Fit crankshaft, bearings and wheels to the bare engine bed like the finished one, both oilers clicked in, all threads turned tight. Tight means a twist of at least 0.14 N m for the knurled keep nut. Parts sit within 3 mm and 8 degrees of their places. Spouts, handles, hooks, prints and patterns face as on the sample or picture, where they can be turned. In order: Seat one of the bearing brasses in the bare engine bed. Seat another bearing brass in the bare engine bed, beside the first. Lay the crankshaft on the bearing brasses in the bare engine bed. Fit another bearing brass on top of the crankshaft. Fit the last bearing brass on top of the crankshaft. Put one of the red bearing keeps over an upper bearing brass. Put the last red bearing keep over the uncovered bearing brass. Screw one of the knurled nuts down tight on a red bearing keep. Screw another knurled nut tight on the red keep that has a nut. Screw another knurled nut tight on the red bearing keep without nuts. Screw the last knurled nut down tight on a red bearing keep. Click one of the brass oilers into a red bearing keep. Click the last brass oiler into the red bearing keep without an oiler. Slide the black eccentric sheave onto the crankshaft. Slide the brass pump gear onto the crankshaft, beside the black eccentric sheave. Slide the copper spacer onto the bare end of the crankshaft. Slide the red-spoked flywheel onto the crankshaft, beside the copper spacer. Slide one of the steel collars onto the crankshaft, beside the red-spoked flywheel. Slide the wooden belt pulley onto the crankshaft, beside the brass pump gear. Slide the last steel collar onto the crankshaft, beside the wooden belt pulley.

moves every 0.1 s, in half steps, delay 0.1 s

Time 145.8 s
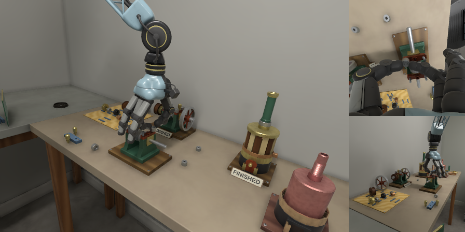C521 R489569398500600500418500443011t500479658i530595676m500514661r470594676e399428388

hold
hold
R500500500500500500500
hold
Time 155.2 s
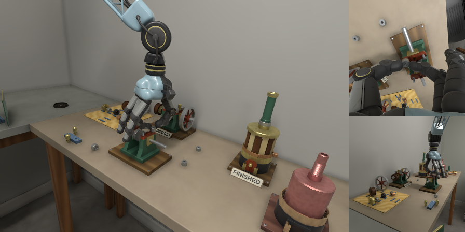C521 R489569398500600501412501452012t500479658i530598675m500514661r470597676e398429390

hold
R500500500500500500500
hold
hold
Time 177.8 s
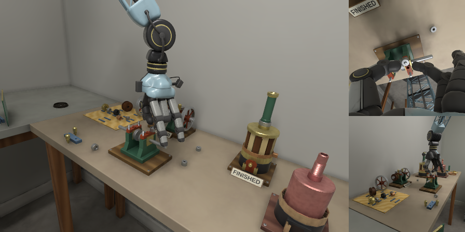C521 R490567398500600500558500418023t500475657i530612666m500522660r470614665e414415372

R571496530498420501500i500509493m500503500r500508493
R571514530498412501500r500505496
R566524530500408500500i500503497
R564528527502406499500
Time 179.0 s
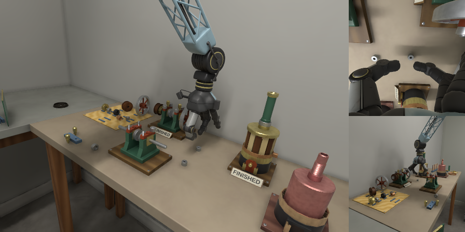C521 R529582415500600499558501581028t500473658i530625657m500525660r470624657e459434369

R511524503502478499500
hold
hold
hold
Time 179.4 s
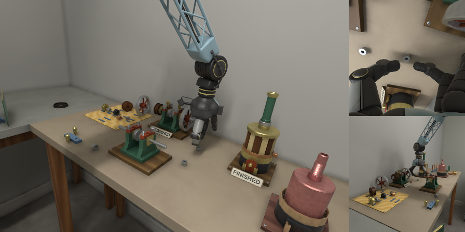C521 R533588417500600500540500592028t500473658i530625657m500525660r470624657e464439369

R500512500
R503524501
R503530501
R503526501t500502500m500498500
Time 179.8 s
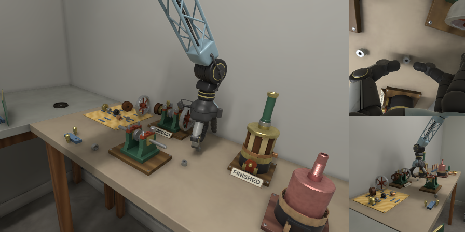C521 R533592417500600500540500591028t500473658i530625657m500525660r470624657e465440370

R500518500t500505500m500495500
R500512500m500495500
R500506500t500504500m500495500
Rt500503500m500495500
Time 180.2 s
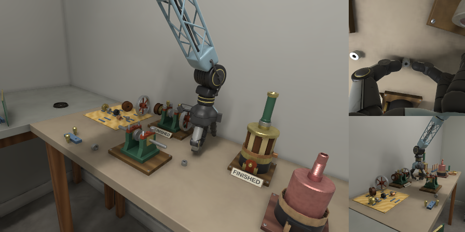C521 R533595417500600500541500591021t500476658i530624657m500521660r470624657e466443371

Rt500503500m500495500
Rt500503500m500495500
Rt500504500m500495500
Rt500504500m500495500
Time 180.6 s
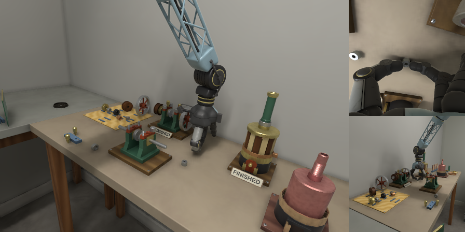C521 R533595417500600500541500591012t500480658i530624657m500515660r470624657e467443371

Rt500500499m500498499
R500502500t500502498i500496503m500495497r500498502
Rt500504497i500493506m500492495r500494506
Ri500492506r500492507
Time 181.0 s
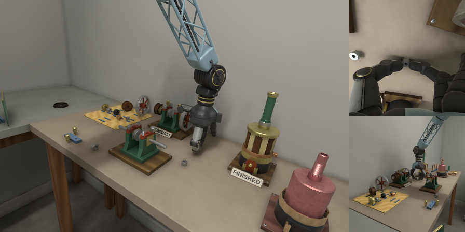C521 R533595417500600500541500591011t500479658i530622658m500514661r470624658e467443371

Rt500506497i500492506m500491495r500492506
Ri500492506r500492506
Ri500492505r500492506
Ri500492505r500492505
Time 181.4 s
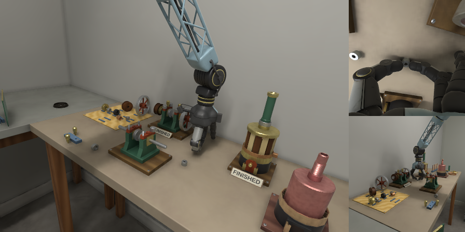C521 R533595417500600500541500591011t500480658i530613666m500514660r470613666e467443371

R500498500i500492505r500492505
R500496500i500493504m500492496r500495503
R500492500t500505497i500493504r500494503
R500486500i500493504r500495503
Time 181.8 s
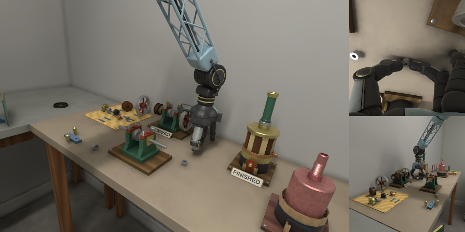C521 R533595417500600500541500591011t500480658i530603671m500514660r470605672e466443371

R499470498i500494503r500495502
R499452498i500494503r500496502
R500426500
R500404500r500496502
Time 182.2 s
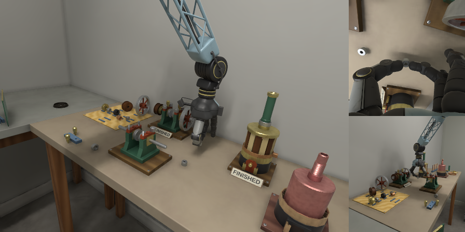C521 R533587417500600500541500591011t500480658i530596675m500514660r470599675e465439369

R500392500
R496394497500494500500
R477410487500468500500
R457430475498440501500
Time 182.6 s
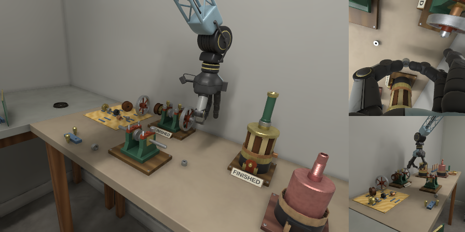C521 R533567417501600501539499592011t500480658i530595676m500514660r470596676e458427363

R444454469498420501500
R440476469498408501500
R442490468500404500500
R442494468500406500500
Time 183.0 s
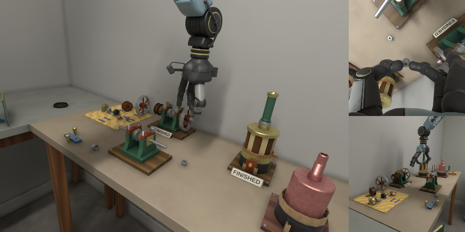C521 R520556410501600500475500597011t500480658i530595676m500514660r470596676e453416351

R444496469498406501500
R446500472498406501500
R448502471498406501500
R448502471498406501500
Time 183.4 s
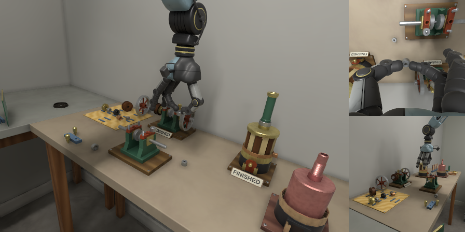C521 R510556404501600500423500564011t500480658i530595676m500514660r470596676e451409340

R448502471500406500500
R445504470500406500500
R444508469498406501500
R442512468498406501500e493488470
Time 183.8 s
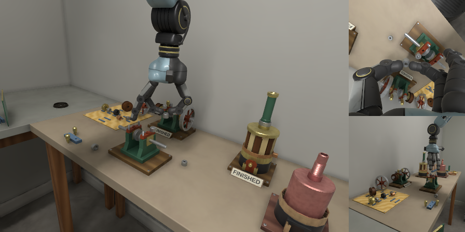C521 R496557397501600501401501490011t500480658i530595676m500514660r470596676e450405331

R442518468498410501500
R442522468498416501500
R455526476500436500500
R474528485500458500500e521508489
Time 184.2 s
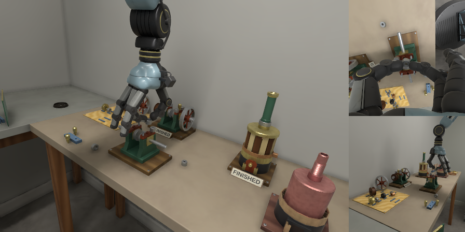C521 R485560391501600500423501436011t500480658i530595676m500514660r470596676e449403325

R487518493498478501500
hold
R498500501501500502500
hold
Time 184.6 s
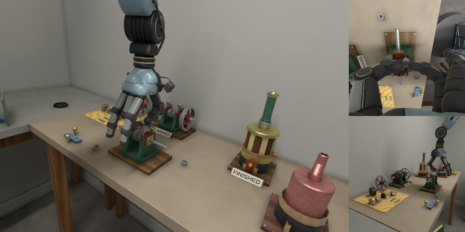C521 R482564389501600500438500422011t500480658i530595676m500514660r470596676e452404323

hold
R503498501
R501500502
R502504504501500497500
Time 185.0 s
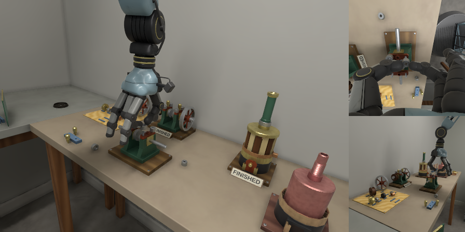C521 R482564389500600500438500422011t500480658i530595676m500514660r470596676e452404323

R501508502
R500510500
R502510499
R500510500
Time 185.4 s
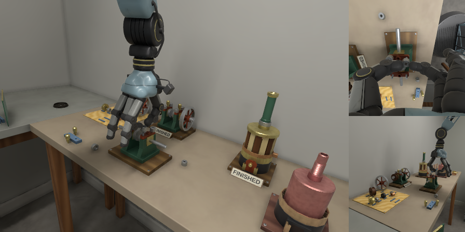C521 R482566389501600501438501422011t500480658i530595676m500514660r470596676e453404324

R500510500
R500498500
hold
hold
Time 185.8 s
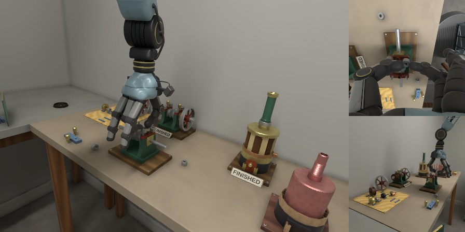C521 R482566389501600501438501422011t500480658i530595676m500514660r470596676e453405325

hold
hold
hold
hold
R500506500
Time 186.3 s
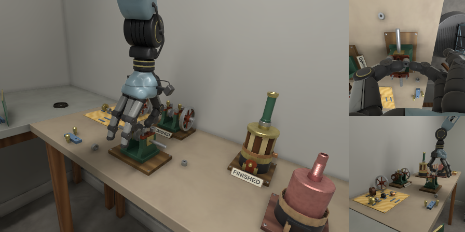C521 R482566389501600501438501422011t500480658i530595676m500514660r470596676e453405324

R500510500
R500498500
hold
hold
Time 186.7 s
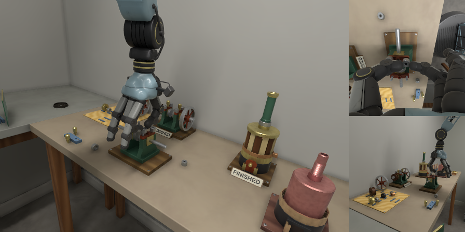C521 R482567389501600500438501422011t500480658i530595676m500514660r470596676e453405325

hold
hold
hold
hold
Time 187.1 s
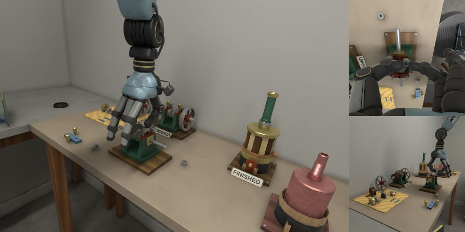C521 R482566389501600501438501422011t500480658i530595676m500514660r470596676e453405325

R500504500
R500508500
R500510500
R500508500
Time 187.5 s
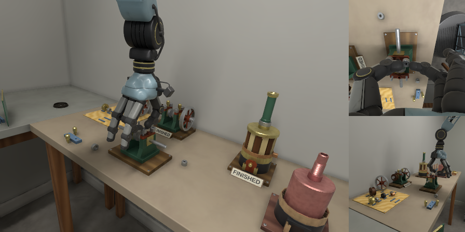C521 R482568389501600501438501422011t500480658i530595676m500514660r470596676e454405325

R500506500
R500506500
R500508500
R500508500
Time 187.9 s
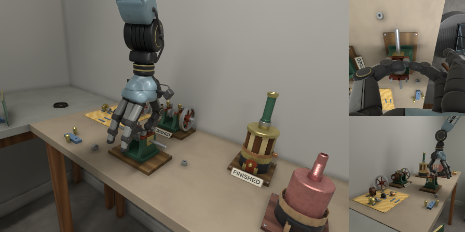C521 R482569389501600501438501422011t500480658i530595676m500514660r470596676e455406326

R500498500
hold
hold
hold
hold
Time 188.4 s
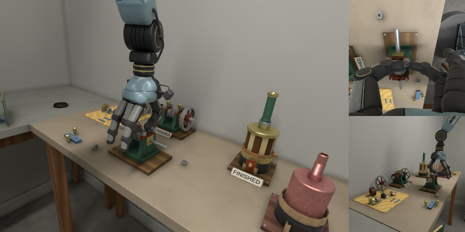C521 R482569389501600501438501422011t500480658i530595676m500515661r470596676e455406326

hold
R501500502498544501500
R499500503497590504500
R500500504497608504500
R502500504499610503500
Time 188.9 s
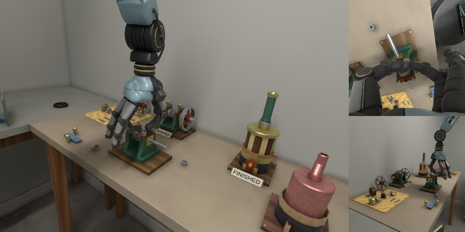C521 R482569389500600499416500446011t500480658i530595676m500515661r470596676e453406329

R502500504500606500500
R502500504501602497500
R502500504501600497500
R502500504501604497500
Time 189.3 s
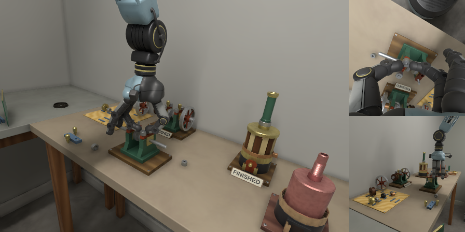C521 R482569389499600500405500531011t500480658i530595676m500515661r470596676e446405335

R504500503500606500500
R504500503500606500500
R504500503500606500500e464500535
R505500502500606500500
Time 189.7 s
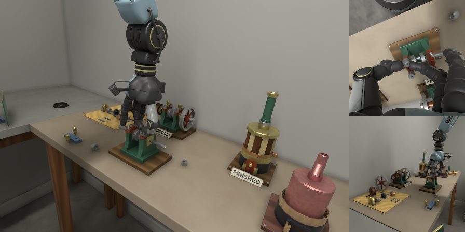C521 R482569390499600500455500589011t500480658i530595676m500515661r470596676e440404341

R505500502500606500500
R505500502499608498500
R504500500499608498500
R504500500500606500500
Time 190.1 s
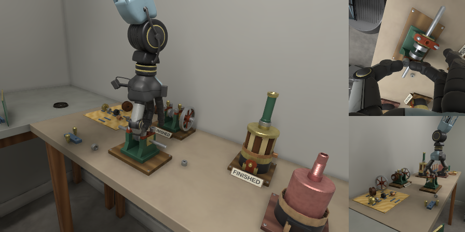C521 R483569390500600500533500594011t500480658i530595676m500514661r470596676e433405348

R504500498500606500500
R504500498500606500500
R504500498500606500500
R504500498499604498500
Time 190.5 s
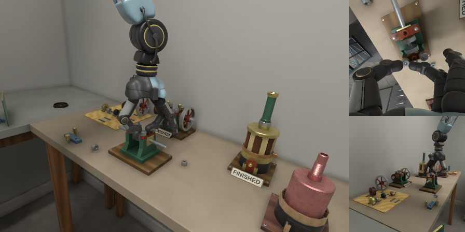C521 R483569390499600500591500542011t500479658i530595676m500514661r470596676e427406354

R501500497499604498500
R501500497500602500500e461514537
R501500497500602500500
R500500500499600498500
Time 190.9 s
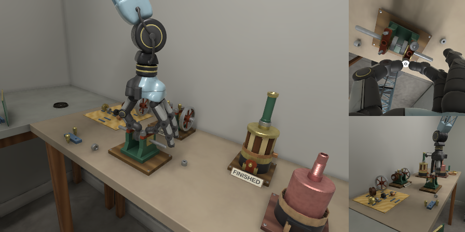C521 R483569389499600501594501467011t500479658i530595676m500514661r470596676e419408361

R500502500499600498500
R500502500500602500500
R500502500501604502500
R500502500504606503500
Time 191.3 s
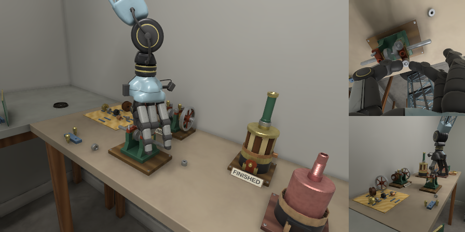C521 R483569389500600501545501411011t500479658i530595676m500514661r470596676e411411369

R498502501510608501500
R498502501511608499500
R498502501508602498500t500504498m500491495r500499500e458518527
R499502503504594498500
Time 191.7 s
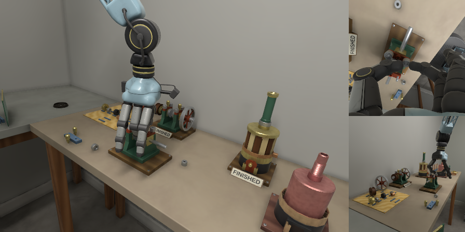C521 R483569389502600506476506403011t500480658i530595676m500515660r470596676e405414373

R500502504502588499500
R500502504498586501500
R500502504496572502500
R502502504498540501500
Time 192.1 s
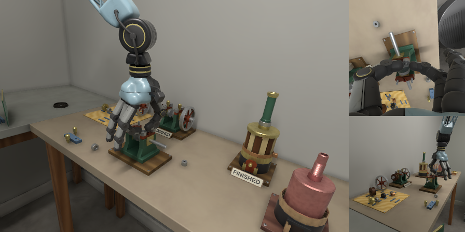C521 R482569389506600504416507446011t500480658i530595676m500515660r470594676e394421381

R502502504500512500500
hold
hold
R500500500500500500500
hold
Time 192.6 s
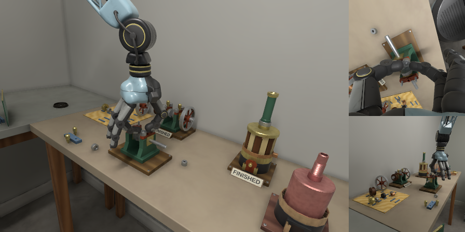C521 R482569389506600503410507456011t500480658i530595676m500515660r470594676e391423384

hold
hold
R500500500500500500500
hold
hold
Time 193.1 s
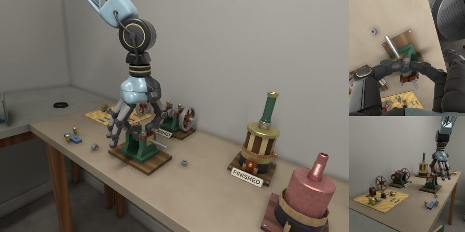C521 R482569389507600503410507457011t500480658i530595676m500515660r470594676e391423384

hold
Rm500492496
Rt500501499m500497498
Rt500499500m500501500
hold
Rt500499500
Rt500498500i500507497m500504500r500507497
Ri500516491r500517491
Rt500499500i500517491r500520488
